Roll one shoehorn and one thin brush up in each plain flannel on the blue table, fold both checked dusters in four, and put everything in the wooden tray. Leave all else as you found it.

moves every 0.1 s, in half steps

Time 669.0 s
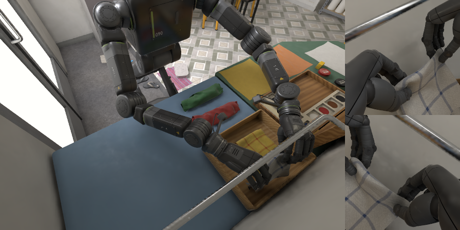C555 R562627283557570457555428458002t516539624i521556625m504556625r487550622l473552609e456628356 L585627297486570430512572568002t517460623i521443626m504444625r487449621l472447609e590605425

R508504482 L510504482
R504502493
L500500500
hold
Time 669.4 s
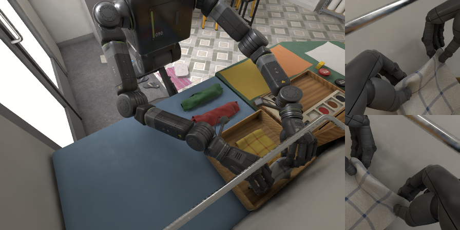C555 R563628282557570457555428458002t516539624i521556625m504556625r487550622l473552609e458626355 L586628295486569429513572568002t517460623i521443626m504444625r487449621l472447609e587606422

hold
hold
hold
hold
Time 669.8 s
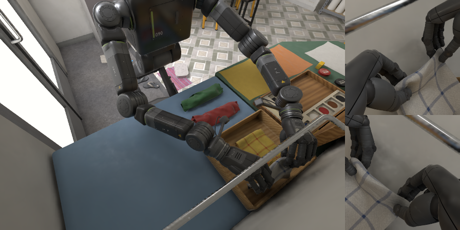C555 R563628282557570457555428458002t516539624i521556625m504556625r487550622l473552609e458626355 L586628295486569429512572568002t517460623i521443626m504444625r487449621l472447609e587606422

L499496504
hold
L499496504
hold
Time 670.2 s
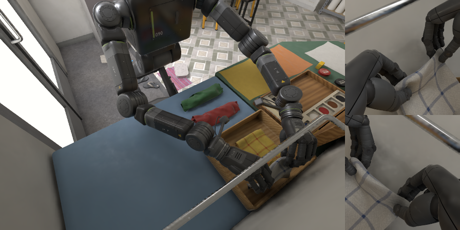C555 R563628282557570457555428458002t516539624i521556625m504556625r487550622l473552609e458626355 L586628296486569429512572568002t517460623i521443626m504444625r487449621l472447609e587606422

hold
hold
hold
hold
R502498501500496500500 L499498502500498500500
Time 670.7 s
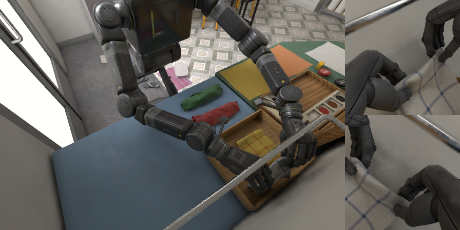C555 R563628282557570457555428458002t516539624i521556625m504556625r487550622l473552609e458626355 L586628296486569429512572568002t517460623i521443626m504444625r487449621l472447609e587606422

R504498499500490500500 L499498502500494500500
R507498498498484499500 L497498501501492498500
R506500496498482499500 L497498501501492498500
R507502498500480500500 L499498502498494499500
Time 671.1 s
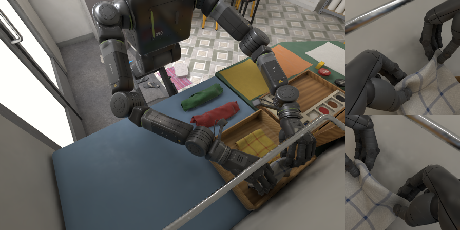C555 R565628281561569462559428464002t516539624i521556625m504556625r487550622l473552609e454618348 L586628295490570429510572569002t517460623i521443626m504444625r487449621l472447609e588605423

R500502494502484501500 L499498502498494499500
R496500492502490501500 L499500502500494500500
R492500493502494501500
R494500498500496500500 L499496504500498500500
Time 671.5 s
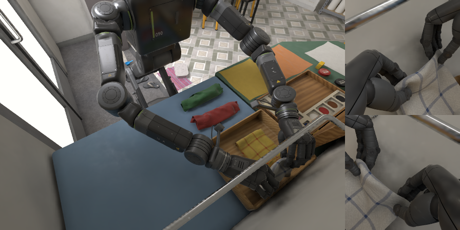C555 R566629279564570468562428469002t516539624i521556625m504556625r487550622l473552609e452599339 L587628295493570428507572569002t517460623i521443626m504444625r487449621l472447609e589605423

L499496504
hold
hold
R498496506
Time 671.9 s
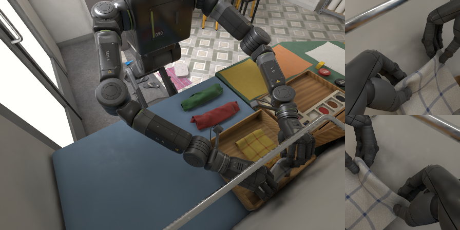C555 R565629279564569468562428469002t516539624i521556625m504556625r487550622l473552609e452597338 L587628295493569428507572569002t517460623i521443626m504444625r487449621l472447609e589605424

hold
hold
hold
hold
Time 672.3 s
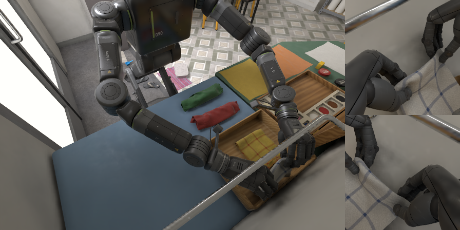C555 R565629279564569468562428469002t516539624i521556625m504556625r487550622l473552609e452597338 L587628295493569428507572569002t517460623i521443626m504444625r487449621l472447609e589605424

hold
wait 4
R498498506
R497504508 L496504505
R495512513 L494512511
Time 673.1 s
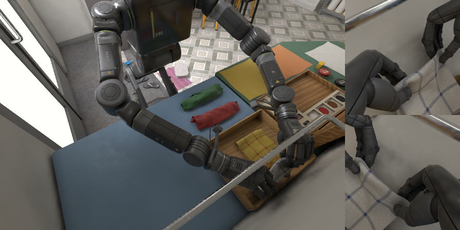C555 R565630279564569468562428469002t516539624i521556625m504556625r487550622l473552609e452598338 L586630296493570429507572569002t517460623i521443626m504444625r487449621l472447609e589605424

R493518521502502501500 L492518516502498501500
R491522526503502503500 L491518520
R488522528502502505500e492580535 L490518524504498499500
R488518528502502507500e498574537 L488518523507496498500
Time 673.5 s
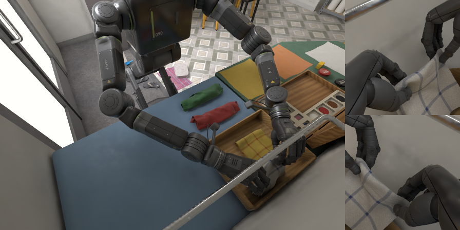C555 R563635284562572469564430467002t516539624i521556625m504556625r487550622l473552609e449611343 L584634300494571430506570571002t517460623i521443626m504444625r487449621l472447609e591606427

R488520528502502505500 L490516524509496499500
R489520526502504505500 L489518526508498501500
R491520526502502505500 L492518525506498500500
R491520526504502506500 L490520524507496498500
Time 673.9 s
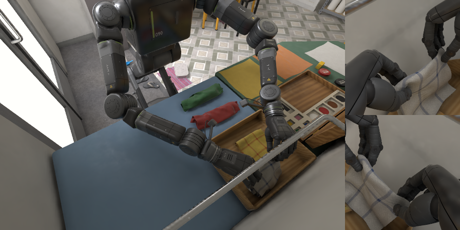C555 R561640289558575469566434465002t516539624i521556625m504556625r487550622l473552609e448622349 L583639304496575434504566575002t517460623i521443626m504444625r487449621l472447609e596600429

R490520524504502506500 L490520524509496499500
R491520526504502508500 L490518524509496499500
R491520526504502508500 L490518524509494499500
R490518528504504508500 L490518524509494499500
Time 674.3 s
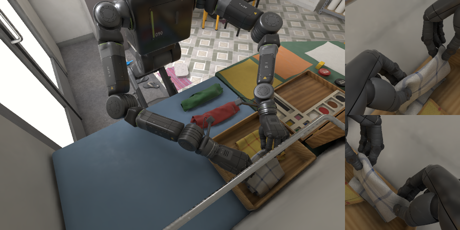C555 R559645294554579470569439462002t516539624i521556625m504556625r487550622l473552609e447627353 L581643309499579438501562579002t516460623i521443626m504444625r487449621l472447609e598593429

R490520528504504508500 L489518526508494501500
R491520526504502508500 L489518526508494501500e504472495
R489520526504502508500 L489516526509494499500l500501500
R488518528504502508500 L488516523509496499500
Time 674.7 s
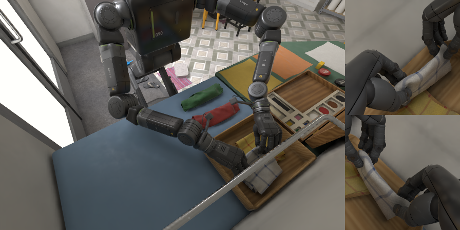C555 R556650300549583471571444459002t516539624i521556625m504556625r487550622l473552609e446632358 L579647314502582443498557582002t516460623i521443626m504444625r487449621l472447610e599588429

R488518528506502506500 L488518523511496499500
R489518526506502506500 L490516524508496501500
R489518526504502508500 L487514525508496501500
R488518528502502507500 L487516525508496501500
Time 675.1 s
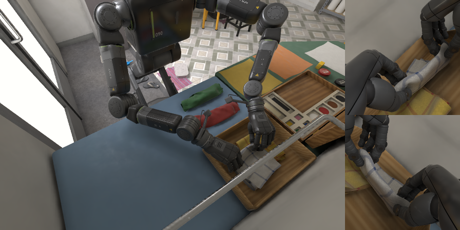C555 R554653304544586473573448456002t516539624i521556625m504556625r487550622l473552609e445636361 L577651319502585448496552585002t516460623i521443626m504444625r487449621l472448609e600585429

R487516525502502505500 L486512523506496500500
R488514523503502503500 L487512521504496499500
R490510518501502503500 L490508518504498499500
R492506512501502503500 L494506513
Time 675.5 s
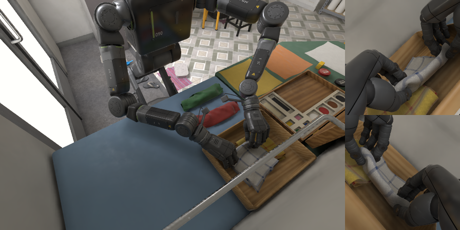C555 R552657309541587474574451454002t516539624i521556625m504555625r487550622l473552609e443639364 L574654323504588452494548587002t516460623i521443626m504444625r487449621l472448609e600584429

R496502507 L496502507
L497500503500498500500
hold
hold
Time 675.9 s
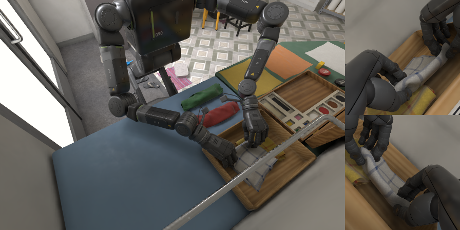C555 R551657309541588474574452453002t516539624i521556625m504555625r487550622l473552609e443639365 L574655324504588452493548587002t516460623i521443626m504444625r487449621l472448609e600584429

hold
R496496505
R496496507501500503500
R495498509502500505500
R497498509502500505500 L499496504502500501500
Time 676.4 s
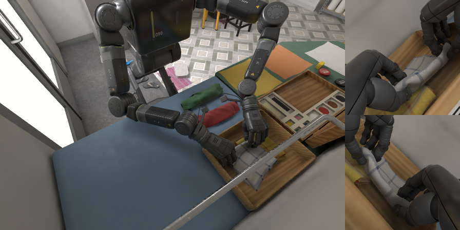C555 R551657310540588475575453453002t516539624i521556625m504555625r487550622l473552609e443639365 L574655324504588452493548587002t516460623i521443626m504444625r487449621l472448609e600584429

R495498509503500503500
R495496509503500503500 L497498503503500499500
hold
hold
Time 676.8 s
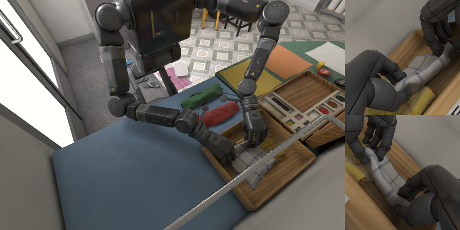C555 R550657312537590477576456452002t516539624i521556625m504555625r487550622l473552609e442639365 L573655324504588453493547588002t516460623i521443626m504444625r487449621l472448609e600583429

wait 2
R499496502t500504498i500497499m500499499r500502500l499501500 L499496502t500491497i499507498m500503499r500499500l500498500
R499496502501500503500t499497500i500504500m500505500r500509501l499507501 L499494504t499501499i499499499m500496500r500491501l500494500
R499494504t499489500i500511500m500512500r500516501l499516500 L498494506t499512501i500491500m500490500r500483501l498485500
R498492506501500503500t499486500i500513500m500513500r500518501l500516500 L496494505502500501500t499515501i500487500m500488500r501486500l500483500
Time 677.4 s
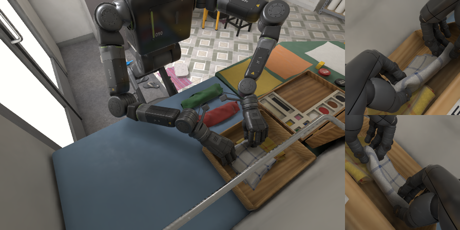C555 R550657312536590477577457452009t515536624i521559625m504560625r487558622l472559610e443639364 L573654325504588453493547588006t516462623i521442625m504440625r487442622l472442610e600582429

Rr500512499 L496494505t499515501m500490500e498486495
R497492503501500503500t500494500l501506500 L496494505t500508500m500495500r500495499l501493500
Rl500503500 L497494503t500503500
L499496504502500501500
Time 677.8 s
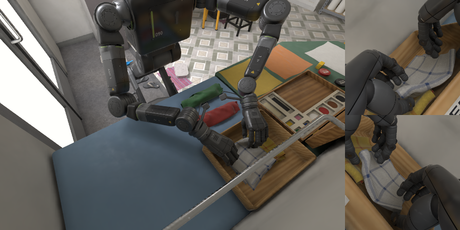C555 R549656313535591478577459451029t515525624i521569625m504569625r487569621l473570609e443638364 L573654325504589454493546589031t515476624i521431626m504430625r488432621l472429610e600580428

L499496502
R499496502
Lt500499500
hold
hold
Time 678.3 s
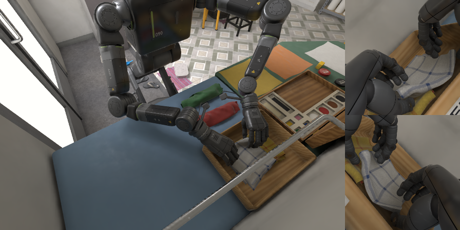C555 R549656313534591478577459451030t515524624i521569625m504569625r487570621l472572609e443638364 L573653325503589455493545589031t515476624i521430626m504430625r487431621l472428610e600580428

R495492509506500508500 L494492511504500499500
R492484516510500514500 L489486520511500499500
R490470518508500513500 L488476523513500500500
R490464518506500508500 L490470522512500502500
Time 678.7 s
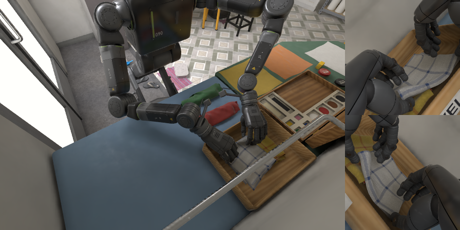C555 R548653315528594482580467450030t515524624i521569625m504569625r487570621l472572609e444637362 L571651328503592460493540591030t515476624i521430626m504430625r487431621l472428610e600574428

R491456514 L494462519508500501500e505462510
R492454512 L494456517506500500500
R489454513 L494456519
R488458515 L491458520
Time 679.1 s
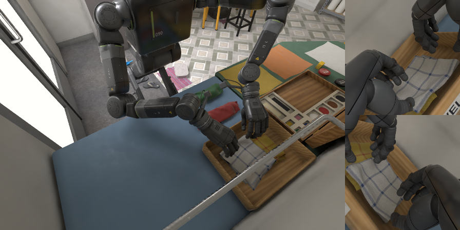C555 R546645318527595483580469449030t515524624i521569625m504569625r487570621l472572609e444635360 L570643332503593464492536593030t515476624i521430626m504430625r487431621l472428610e600565430

R485460518498502499500 L492462523
R485460520 L492462525
R484460522499500497500 L491464526498500499500
R482462521498500495500 L493466527e512490525
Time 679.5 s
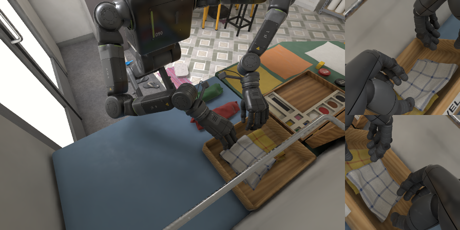C555 R543637321527595482580467449030t515524624i521569625m504569625r487570621l472572609e442634359 L568636337503593464492536593030t515476624i521430626m504430625r487431621l472428610e602560434

R482466521498502495500 L493468527e512494525
R482470521498502495500 L493470525
R485476518498500495500 L493478521498500499500
R489484513497500497500 L495484515
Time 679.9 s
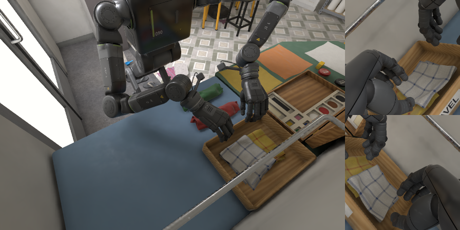C555 R540630325531593480578463449030t515524624i521569625m504569625r487570621l472572609e439634360 L567630342503593463492537593030t515476624i521430626m504430625r487431621l472428610e604558439

R494490506
L499494504
L499498502
R499498502
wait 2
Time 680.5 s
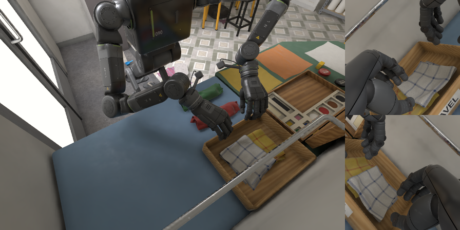C555 R539630326531593479578463449030t515524624i521569625m504569625r487570621l472572609e439634360 L567629343503593463492537592030t515476624i521430626m504430625r487431621l472428610e605558440

R495500513502504505500t500496500i500503500m500504500r500504500l500504500 L504498514504496499500t500503500i500498500m500498500r500497500l500497500
R493502527505510510500t500491500i500509500m500509500r500509500l500509500 L509500529509492499500t500509500i500492500m500492500r500491500l500491500
R489504538506514515500t500486500i500514500m500514500r500513500l500514500 L515502543513486498500t500514500i500487500m500487500r500487500l501488500e506494519
R487510544507514517500t500483500i500517500m500517500r500515500l500516499 L517506550516484497500t500517500i500483500m500483500r500485501l501486500e509498522
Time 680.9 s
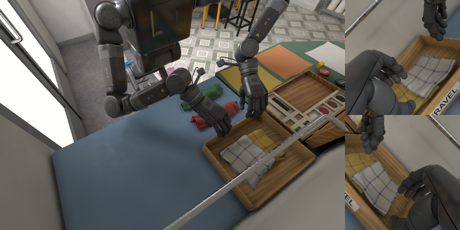C555 R538631331524595480576469444045t515517624i521577625m504577625r487578621l472580610e442635361 L569630348506595468487532594045t515483624i521423626m504423625r487423621l472420610e605556443

R484512545507516515500t500481500i500518500m500518500r500518500l500516497 L516512552517484500500t500516500i500484500m500484500r500484500l501488498e509498522
R485514544509516516500t500485500i500514500m500514500r500514500l500511496 L515514549517484500500e507504517
R483518543510514514500t500491500r500509500 L511516548516484501500l500495499e506504515
R484518541511514512500 L507518547516484503500l500498500e504500512
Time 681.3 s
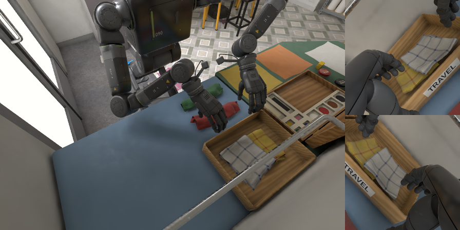C555 R534634340512598484573481434083t515498624i521596625m504596625r487596622l473595607e447637363 L572633359509598481476521595075t515498625i521408626m504408625r487407622l473409608e607557447

R481522542511514510500 L505518546515484505500e504500512
R481524544514514509500 L503522547515484505500l500499500e508516513
R479528542514514507500 L498528548514486507500e511532517
R482530540513512505500 L496534547514486509500
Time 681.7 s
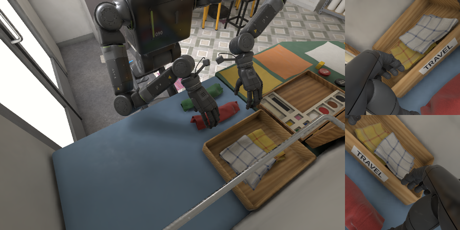C555 R530640349504600493566492425085t515497624i521596625m504596625r487597622l473594607e448640367 L572638369506600492465510593076t515499624i521408626m504408625r487407621l473407608e609560450

R485534531511510504500 L497536539512488508500
R488538523509506505500 L496540530508492507500
R491538514507502504500e487512508 L496540518507496504500
R494536506 L497540509
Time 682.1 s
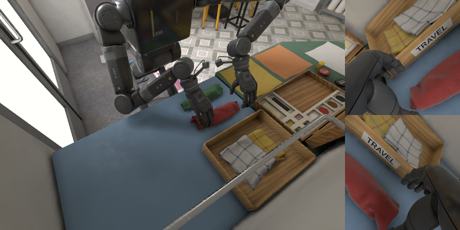C555 R528647354501600499563499422085t515497624i521596625m504596625r487597622l473594607e446643371 L572647376500600499459501591076t515499624i521408626m504408625r487407621l473406608e610565452

R495532502502500501500 L499534504
R497524501 L499524502502500501500e497512490
R497512501 L497512501e498502493
L497502501500500500500e498498495
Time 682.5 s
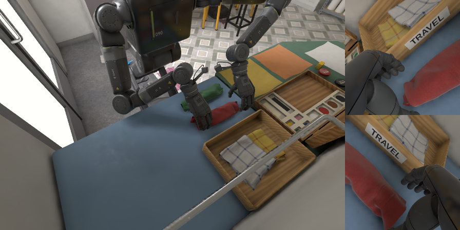C555 R527653354500600500563500422085t515497624i521596625m504596625r487597622l473594607e444645373 L572653376500600500459500591076t515499624i521408626m504408625r487407621l473406608e610568450

hold
hold
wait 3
R498498499 L496498499
hold
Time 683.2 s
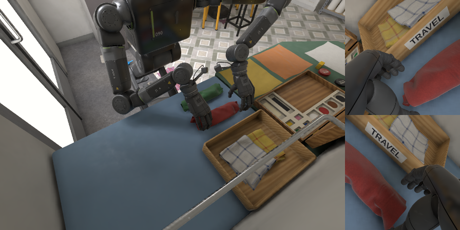C555 R527653354500600500563500422085t515497624i521596625m504596625r487597622l473594607e443645373 L572653376500600500459500591076t515499624i521408626m504408625r487407621l473406608e610567450

hold
hold
Re497490484
Re487472458
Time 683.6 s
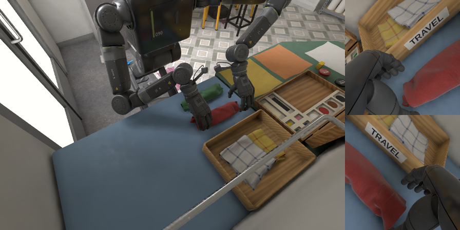C555 R527653354500600500563500422085t515497624i521596625m504596625r487597622l473594607e443644372 L572653376500600500459500591076t515499624i521408626m504408625r487407621l473406608e610567449

Re481456438
Re482448435
Re485444438
Re488442443
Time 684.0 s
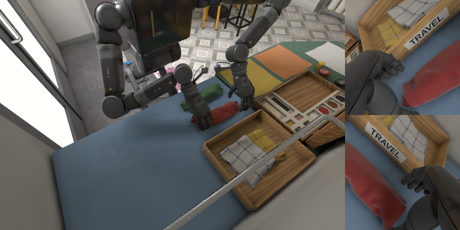C555 R527653354500600500562500422085t515497624i521596625m504596625r487597622l473594607e439634359 L572653376500600500459500591076t515499624i521408626m504408625r487407621l473406608e610567450

Re493456459
hold
hold
hold
R499502504500498500500 L497502501500502500500
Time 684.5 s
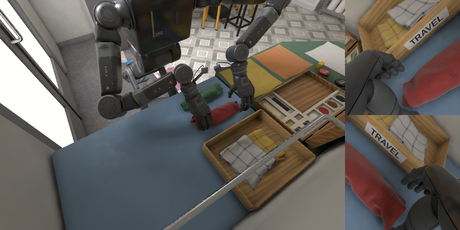C555 R527653354500600500562500422085t515497624i521596625m504596625r487597622l473594607e438629353 L572653376500600500459500591076t515499624i521408626m504408625r487407621l473406608e610567450

R498508506500494500500 L496508501500506500500
R498514506500492500500 L494514500500508500500
R498518506500492500500 L494518500500508500500
R499520504 L496520501
